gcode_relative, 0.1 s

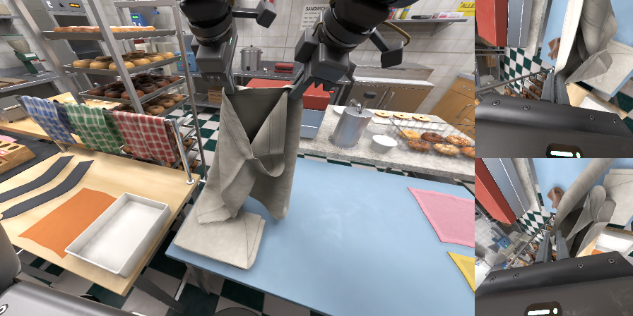R 520 -35 1354, 52 28 -81, -84 0 -54, 10. L 519 115 1354, 55 -6 -84, -84 0 -55, 3. Base. Head 12 40. Camera 134 17 1465, 75 15 -64, 20 -98 0

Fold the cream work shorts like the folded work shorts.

T1 G91 G1 X0.0 Y0.0 Z0.0 A0.0 B0.0 C0.0 S5.4
T2 G91 G1 X0.0 Y0.0 Z0.0 A0.0 B0.0 C0.0 S5.6
